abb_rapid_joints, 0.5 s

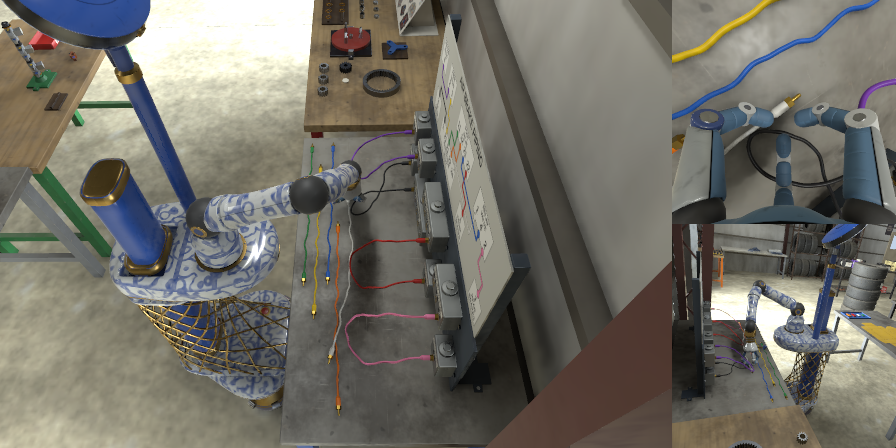R joints 13 60 56 107 -52 31 31, 449 307 41, -3 39 -92, 83 53 19, 27, tips 0 -21 132, 19 10 132, -19 10 133. Torso joints 572. Base. Camera 475 -745 1305, -4 59 -81, 100 3 -3
MoveAbsJ [13.2,60.5,55.6,107.2,-51.6,30.9,30.9], vmax, fine, tool0;
g_MoveTo 26.7;
Set_thumb [0.0,-21.4,132.4];
Set_index [18.5,10.5,132.3];
Set_middle [-18.7,10.3,132.6];
Set_torso [571.7];
Set_base [0.0,0.0,0.0];

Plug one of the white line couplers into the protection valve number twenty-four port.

MoveAbsJ [10.9,63.3,53.8,105.7,-53.1,30.0,29.1], vmax, fine, tool0;
Set_index [18.3,10.3,132.2];
Set_middle [-19.2,10.9,132.5];
Set_base [0.2,-0.1,0.0];
